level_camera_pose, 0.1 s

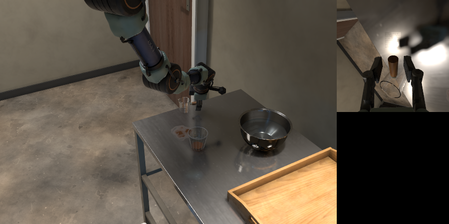R 110 851 1284, -4 89 46, -4 46 -89, 42. Base. Camera 896, -2 57 82, 100 3 0
R528713571496589546496546411042 B500500500

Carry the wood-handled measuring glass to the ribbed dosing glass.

R528714572496589546496546411032
